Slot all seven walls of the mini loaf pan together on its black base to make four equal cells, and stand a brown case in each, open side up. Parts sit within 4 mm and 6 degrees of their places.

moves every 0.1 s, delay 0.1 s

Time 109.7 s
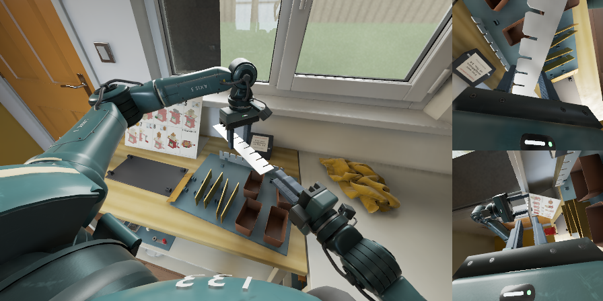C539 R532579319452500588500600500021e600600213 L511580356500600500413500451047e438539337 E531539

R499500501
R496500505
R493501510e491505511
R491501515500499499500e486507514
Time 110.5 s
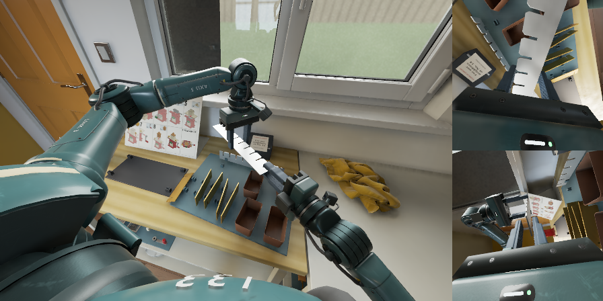C539 R526580328451501587502600500021e593604221 L511580356500600500413500451047e438539337 E531539

R493501512501500499500e488503510
R496501506e494502505
hold
hold
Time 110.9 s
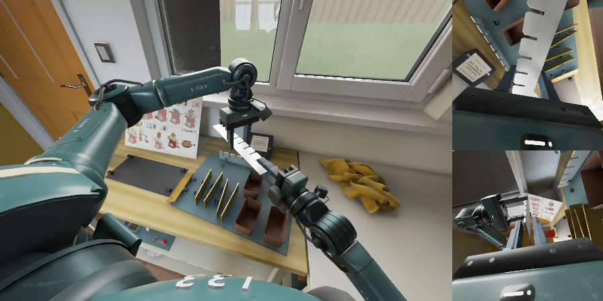C539 R523580332451501587503600501021e588605225 L511580356500600500413500451047e438539337 E531539

R500499500500500500479
R500500500
R500500500
hold
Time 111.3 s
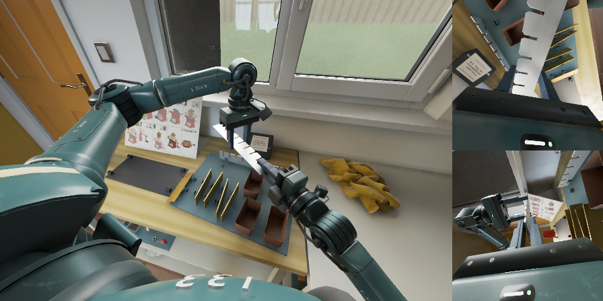C539 R523580332451501587503600501006e588605225 L511580356500600500413500451047e438539337 E531539

hold
hold
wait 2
L500500500500500500510
L500500500500500500509
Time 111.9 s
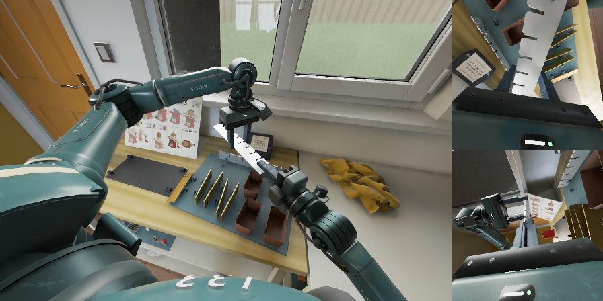C539 R523580332451501587503600501002e588605225 L511580356500600500413500451048e438539337 E531539

hold
hold
L500499500
L500493500
L500486500
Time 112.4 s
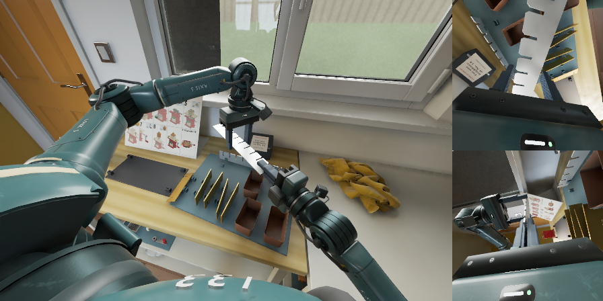C539 R523580332451501587503600501002e588605225 L511580356500600500413500451056e439539337 E531539

L501480501
R500500500502500496500 L502477501500500501460
R500500500511500480500e499500499 L503480501
R500500500521500464500e497502498 L502486501
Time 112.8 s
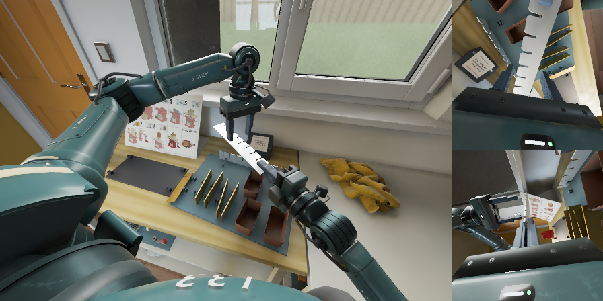C539 R523580332451502587510599504002e588605225 L512571356500600500413500451051e440536337 E531539

R500500500525499457500e497502499 L501493500
R500500500526499455500e499501499
R500499500526500455500e500500500
R500500500526500455500e507495502 L500500500
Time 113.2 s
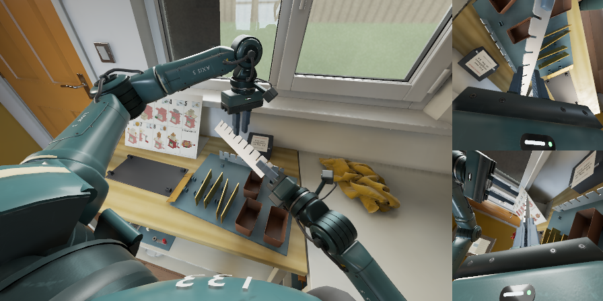C539 R523580332451501587570560539002e587605225 L512569356500600500413499451016e442534338 E531539

R500499500526499455500
R500499500523499460500e516488506
R500500500514500476500
R500500500505500492500
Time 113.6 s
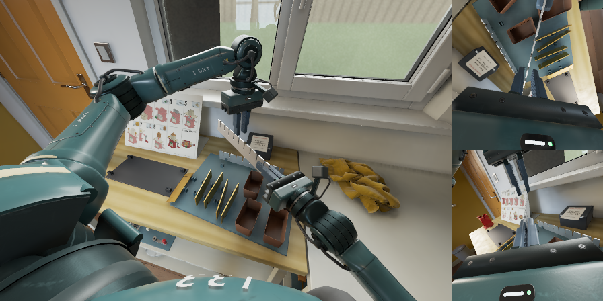C539 R523580332451501587587504549002e592601227 L512569356499600500413499451016e441534338 E531539

hold
hold
L502503495
L504506490
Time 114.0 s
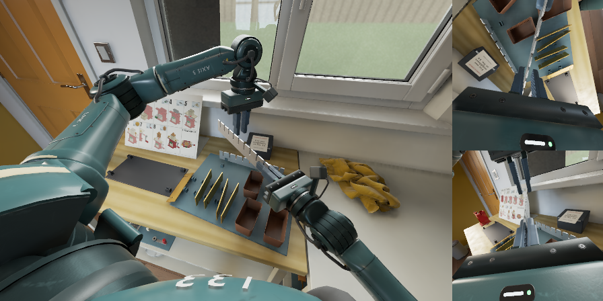C539 R523580332451501587587500549002e593601227 L512569356500600500413500451016e442534338 E531539

L505509487
L505510488
L503513492
L501515496
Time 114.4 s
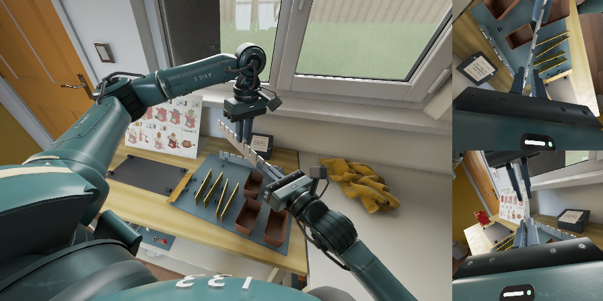C539 R524580332451501587587500549002e593601227 L514573351499600500413500451016e442536338 E531539

L500515499
L500513500
L500508500
hold
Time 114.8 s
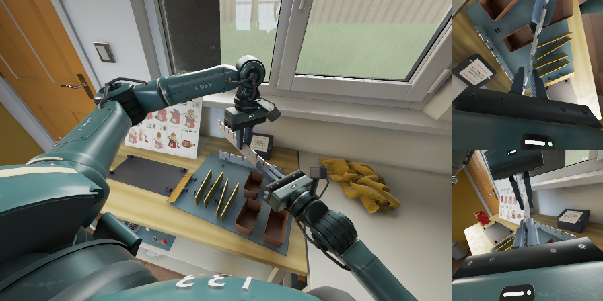C539 R523580332451501587587500549002e593601227 L514579351499600500413500451016e441539338 E531539

hold
L500499500500500500484
hold
L500500500
hold
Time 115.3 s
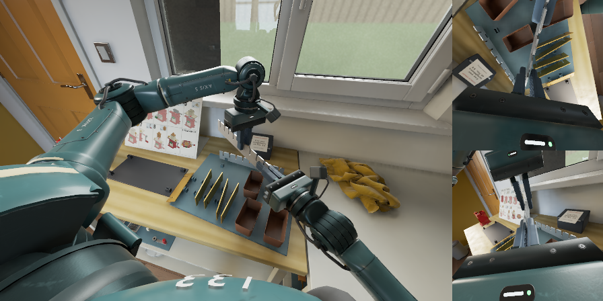C539 R523580332451501587587500549002e593601227 L514579351500600500413500451006e441539338 E531539

hold
hold
R500499500500500500514
hold
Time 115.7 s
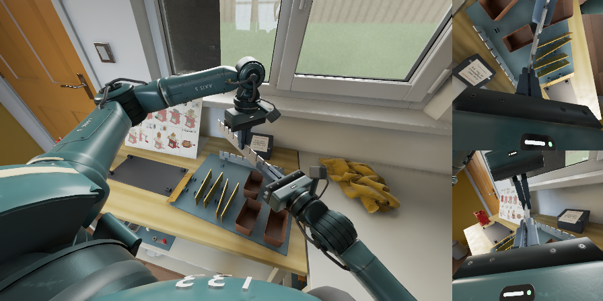C539 R523580332451501587587500549004e593601227 L514579351499600500413499451002e441539338 E531539

hold
hold
R503501494
R510500483
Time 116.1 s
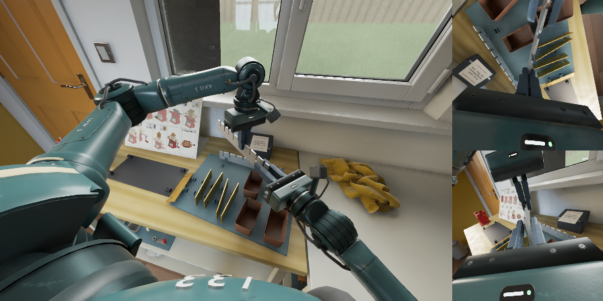C539 R524580332451501587587500549016e593601227 L514579351500600500413500451002e441539338 E531539

R515500475
R516500472 L500499500
R512500479
R505500490
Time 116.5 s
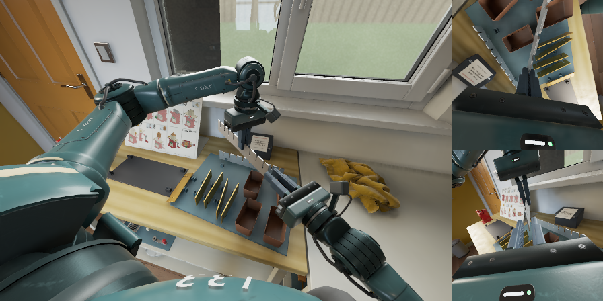C539 R529580322451501587587500549016e598600218 L514579351500600500413500451002e441539338 E531539

hold
hold
hold
L492503503500498500500
L482507506500495500500
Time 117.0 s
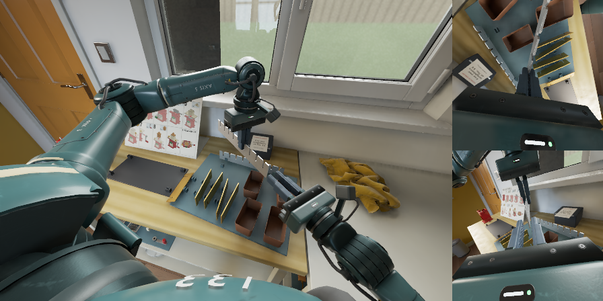C539 R530580321451501587587500549016e600600215 L514579351500600500413500451002e441539338 E531539

L470512510500493500500
L463514513500491500500e467503492
L457516515500489500500e463502488
L455517516500488500500
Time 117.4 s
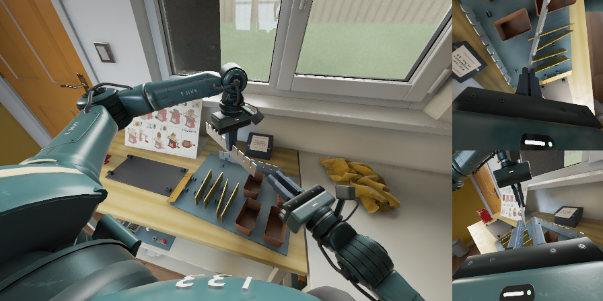C539 R530580321451501587587500549016e600600215 L503583355500600500418500443002e431541335 E531539

L454518516500489500500
L454517516500489500500
L454517516500488501500
L454517516500488501500
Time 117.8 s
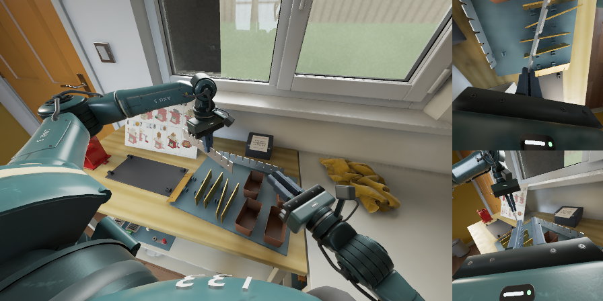C539 R530580321451501587587500549016e600600215 L483591362500600500429500430002e415543329 E531539

L454518516500489500500
L455518517501489500500
L454517517501488500500
L454517516500489500500
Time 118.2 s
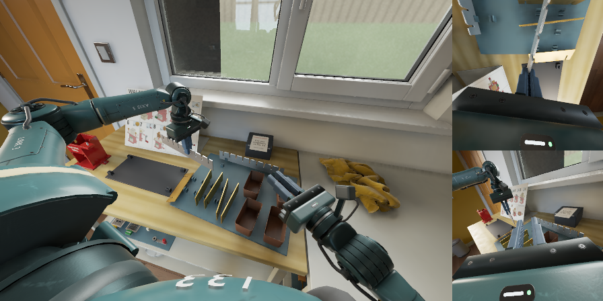C539 R530580321451501587587500549016e600600215 L464599370500600500442500418002e405544321 E531539

L454517516500489500500
L455518516501489501500
L457517515501489501500
L460515514500490500500
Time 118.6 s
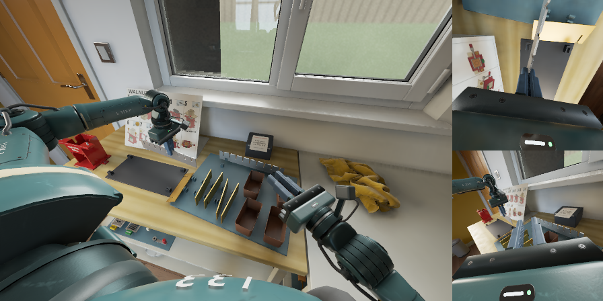C539 R530580321451501587587500549016e600600215 L444607377500600500457500410002e399544316 E531539

L468511511500492500500
L479507508500495501500
L490503504500497501500
hold
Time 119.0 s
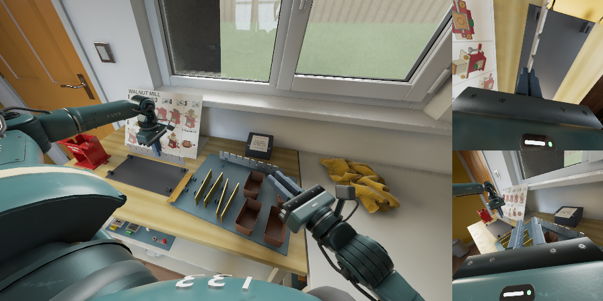C539 R530580321451501587587500549016e600600215 L430612382500600499468500405002e397545314 E531539

hold
hold
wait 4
L497503501
L494507502
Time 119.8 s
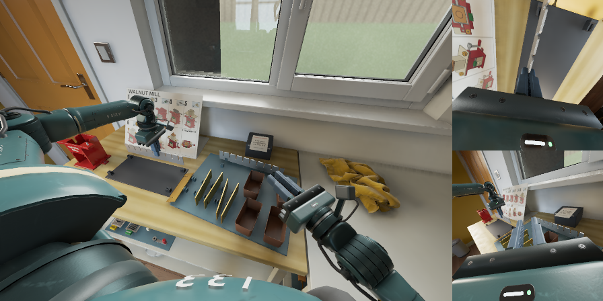C539 R530580321451501587587500549016e600600215 L429612382500600500469500405002e397545315 E531539

L496510502
L499511501500500499500
L499511500
L499510500500500499500
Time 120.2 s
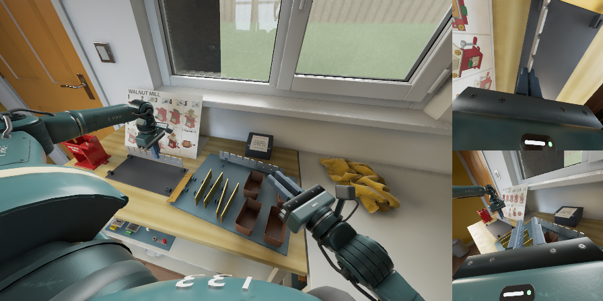C539 R530580321451501587587500549016e600600215 L428617383501600499469500405002e398546315 E531539

L499507500499500498500
L498504501499500497500
L497502501
L498502501
